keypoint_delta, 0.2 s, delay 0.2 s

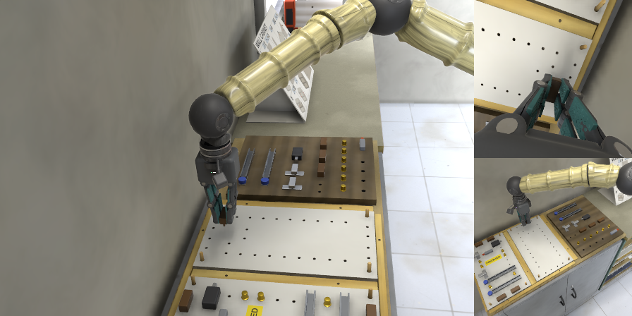R -86 678 900, 1 100 0, -98 1 19, 16. Base. Camera 777, -4 52 85, 100 9 0

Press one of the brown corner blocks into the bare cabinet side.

R462521475481501504513500498 B500500500
